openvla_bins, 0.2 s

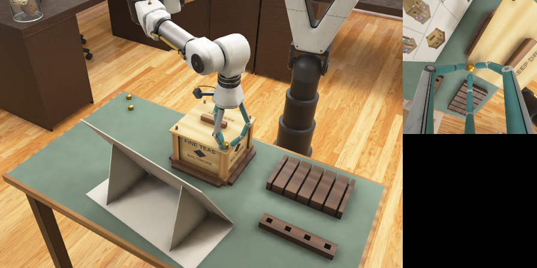R 71 26 1136, 0 78 62, 52 -53 67, 27, tips 0 -19 198, 18 11 199, -16 10 198. Base. Camera 1691, 0 -78 -62

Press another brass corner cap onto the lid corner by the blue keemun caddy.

125 109 126 128 128 128 50 128 127 128 128 128 128 127 128 128 128 128 128
